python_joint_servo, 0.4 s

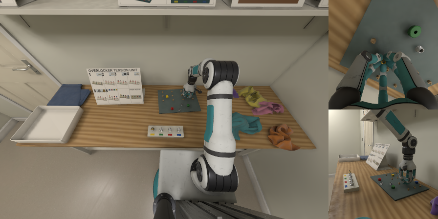R joints -1 48 82 0 50 -81, 685 9 41, 0 0 -100, 14 99 0, 11, tips 0 -14 145, 13 -4 146, 8 11 146, -8 11 146, -13 -4 146. Torso joints 668. Camera 15 190 782, 56 3 -83, 5 -100 0
arm.servo_j([-0.014, 0.830, 1.438, 0.002, 0.867, -1.417])
arm.gripper.move(0.011)
arm.move_thumb(0.000, -0.014, 0.145)
arm.move_index(0.013, -0.004, 0.146)
arm.move_middle(0.008, 0.011, 0.146)
arm.move_ring(-0.008, 0.011, 0.146)
arm.move_little(-0.013, -0.004, 0.146)
torso.move(0.668)

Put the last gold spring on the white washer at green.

arm.servo_j([-0.020, 0.758, 1.468, 0.002, 0.911, -1.411])
arm.gripper.move(0.000)
arm.move_thumb(0.000, -0.010, 0.144)
arm.move_index(0.005, -0.002, 0.142)
arm.move_middle(0.004, 0.006, 0.143)
arm.move_ring(-0.004, 0.005, 0.143)
arm.move_little(-0.006, -0.002, 0.142)
